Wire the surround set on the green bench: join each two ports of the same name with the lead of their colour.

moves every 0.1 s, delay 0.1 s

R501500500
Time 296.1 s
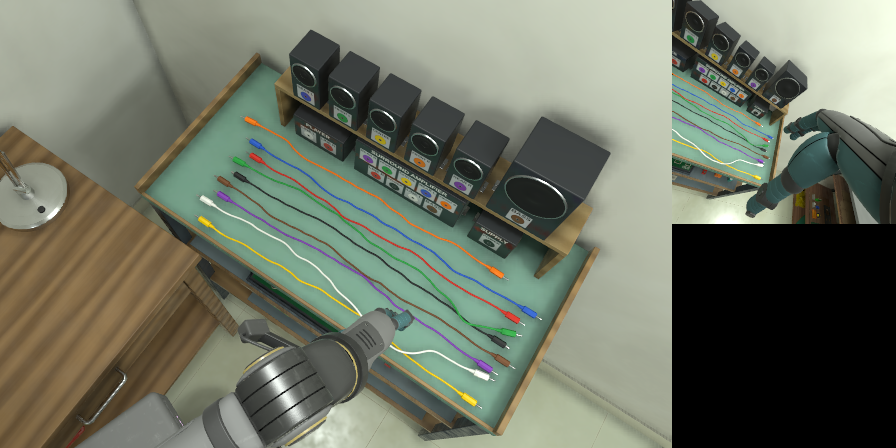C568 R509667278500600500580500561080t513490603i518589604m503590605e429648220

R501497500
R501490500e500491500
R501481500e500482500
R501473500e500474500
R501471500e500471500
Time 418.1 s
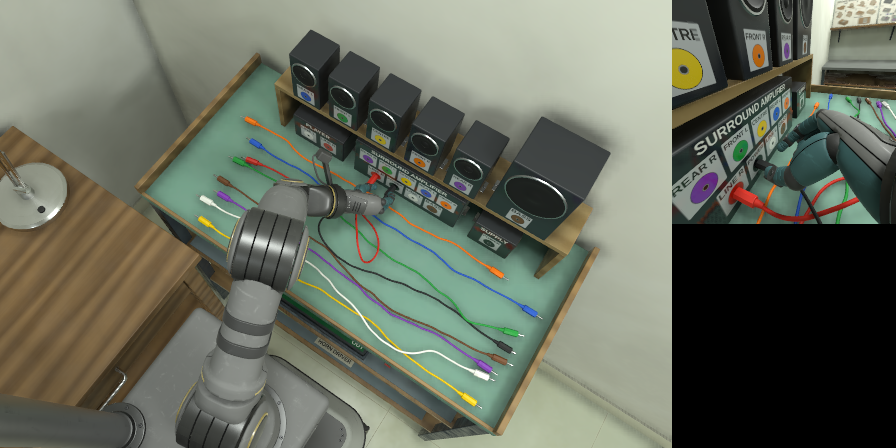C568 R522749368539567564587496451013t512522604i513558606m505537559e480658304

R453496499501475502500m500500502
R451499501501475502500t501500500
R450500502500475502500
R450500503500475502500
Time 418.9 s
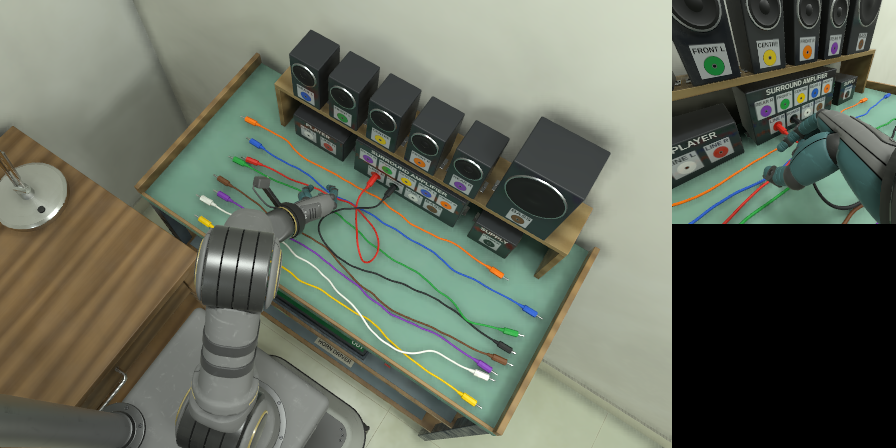C568 R491747368498567574600499504013t513521605i513558606m505537562e473649296

R450503504501474501500
R450504504501474501500
R450506504501475502500
R450507504500475502500
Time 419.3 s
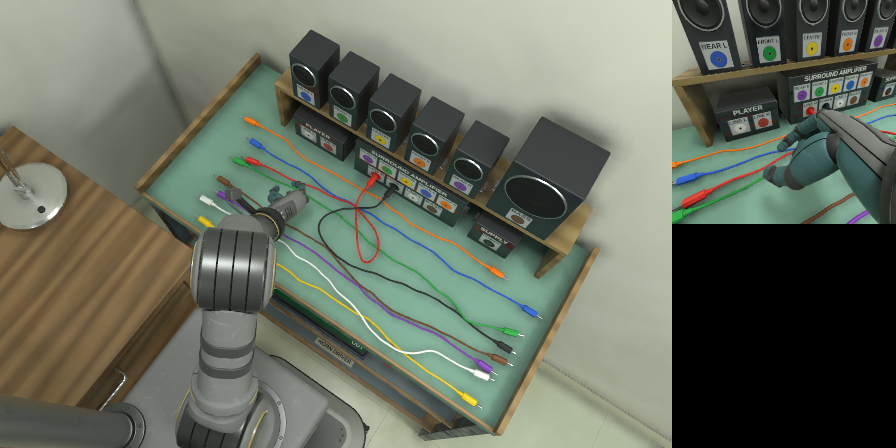C568 R474748370476566571595500531013t513521605i513558606m505537562e472649295

R450507504500475502500
R450507504501474502500
R452508505501474502500
R457512505501475502500
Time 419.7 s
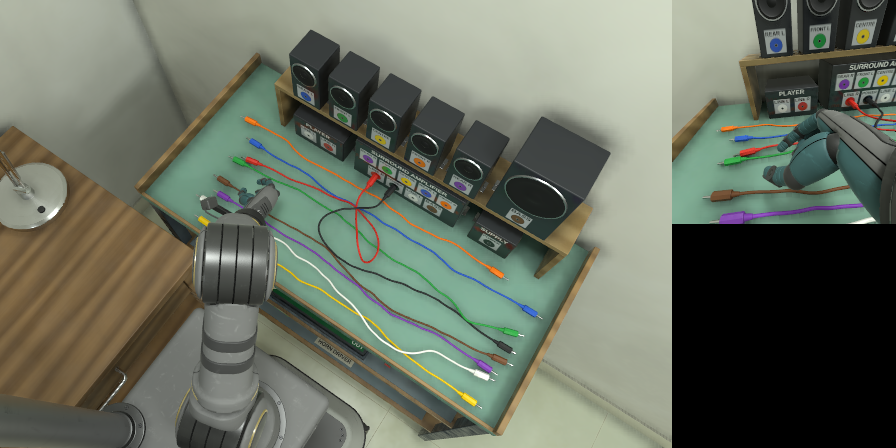C568 R459750371459565564585502553013t513521605i513558606m505537562e472650298

R465517504501476502500
R478523502500480501500
R489526501500484501500
R497525500500490501500
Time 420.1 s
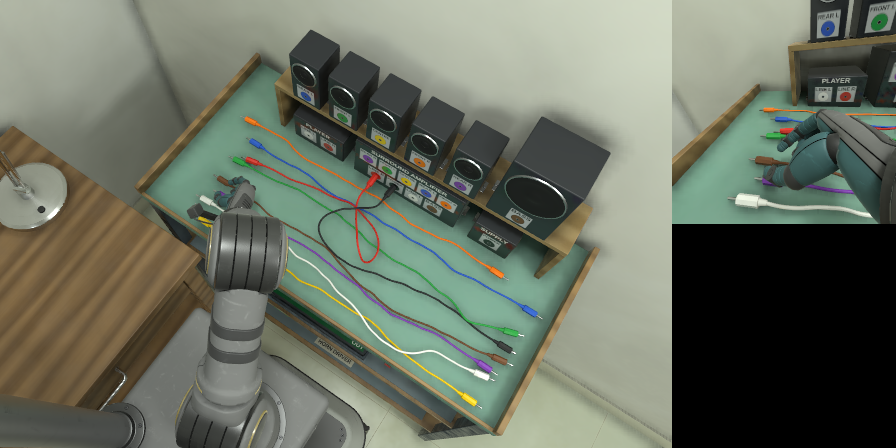C568 R444756372441564549565502576013t513521605i513558606m505537562e475656303

R500520500
R501513500
hold
hold
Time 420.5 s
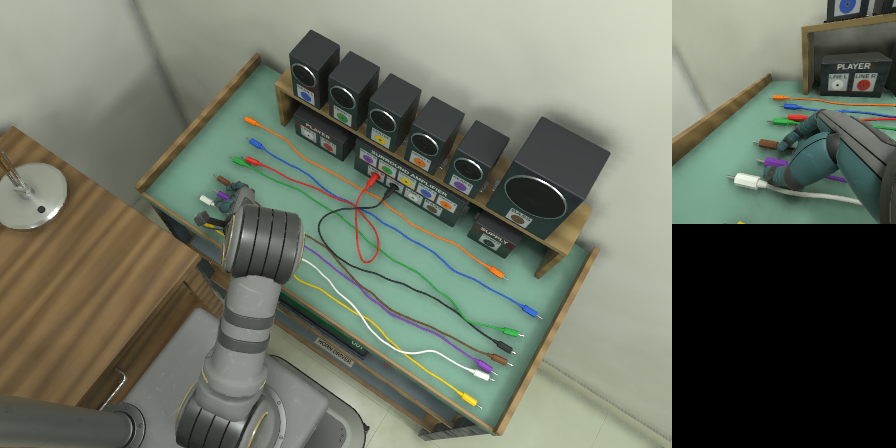C568 R443763372436563544559503581013t513521605i513558606m505537562e479662308

hold
hold
R501503500t500503500i500495500
R502506500t500505500i500493500
Rt500505500i500493500
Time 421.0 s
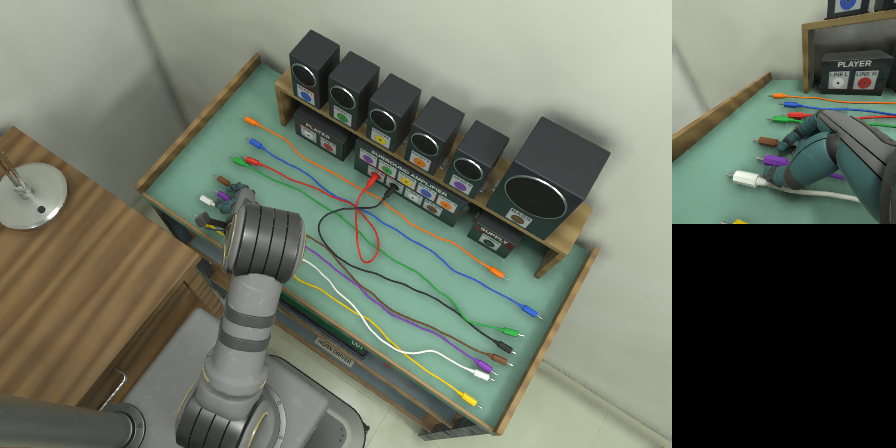C568 R443763372436563544559503581013t513521605i513558606m505537562e479663308

Rt500505500i501493500
Rt500504500i501493500
Rt500504500i501492499
Rt500502499i500495498
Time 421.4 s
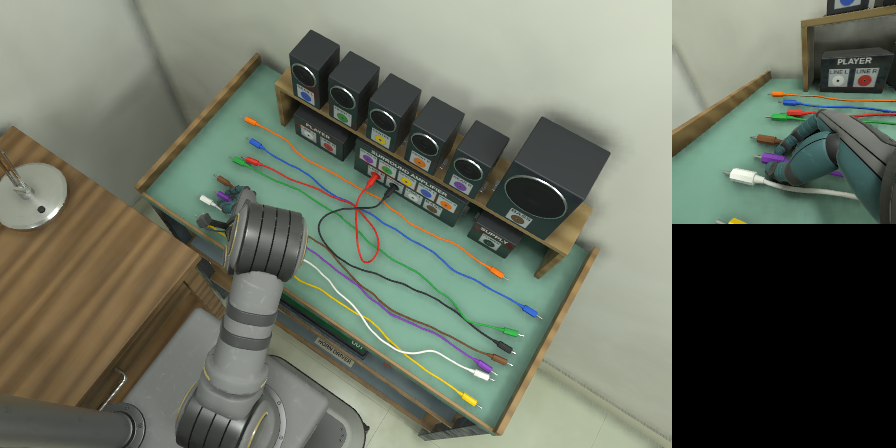C568 R444765372436563544559503581004t513527605i514550606m505537562e480664309

Rt500508497i501491496m500500499
Rt501513495i502487494m500500497
Ri502489496
Rt500508498i501493498m500500497
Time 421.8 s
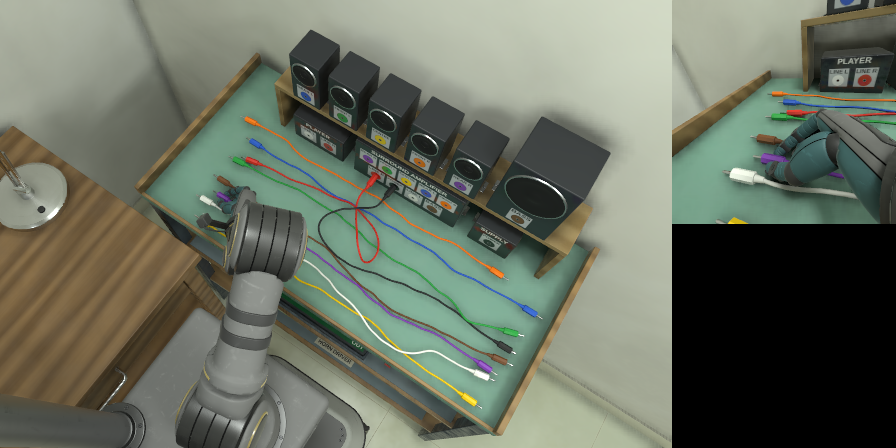C568 R443765372436563544559503581002t513527604i513547605m505537561e480664309

Rt500506498i501495498m500500497
Ri501494498
R501497500500501500500m500500497
R501493499500504500500
